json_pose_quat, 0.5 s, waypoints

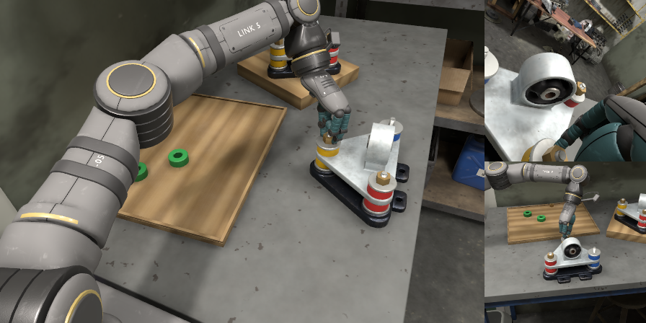R 546 -147 92, 0 -1 -100, -64 -77 1, 5, tips 9 27 104, 14 51 105, 5 38 52. Base. Camera 12 -246 516, 66 34 -67, 41 -91 -6
{"arm": {"position": [0.546, -0.147, 0.092], "rotation": [0.005, 0.939, -0.343, 0.001], "gripper": 0.005, "thumb": [0.009, 0.027, 0.104], "index": [0.014, 0.051, 0.105], "middle": [0.005, 0.038, 0.052]}, "base": [0.000, 0.000, 0.000]}

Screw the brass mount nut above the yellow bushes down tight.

{"arm": {"position": [0.546, -0.147, 0.093], "rotation": [0.002, 0.939, -0.343, 0.001], "gripper": 0.012, "thumb": [0.010, 0.020, 0.104], "index": [0.014, 0.058, 0.106], "middle": [0.005, 0.037, 0.054]}}
